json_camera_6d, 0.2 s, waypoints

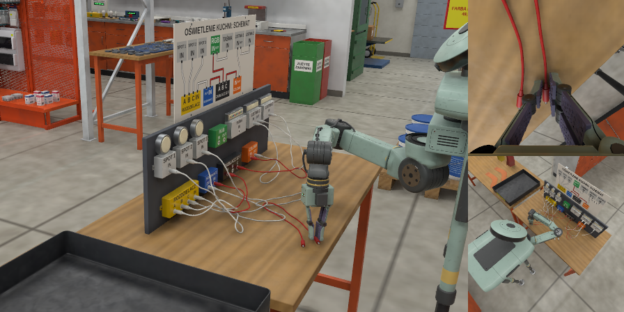R 242 230 1541, -1 98 21, 99 -2 16, 11. Base. Camera 729, 3 -95 -32
{"arm": {"position": [0.242, 0.230, 1.541], "rotation": [-0.159, -0.214, 0.964, 0.987, -0.020, 0.158], "gripper": 0.011}, "base": [0.000, 0.000, 0.000]}

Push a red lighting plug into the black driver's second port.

{"arm": {"position": [0.238, 0.181, 1.538], "rotation": [-0.157, -0.213, 0.964, 0.988, -0.019, 0.156], "gripper": 0.000}, "base": [0.000, 0.000, 0.000]}
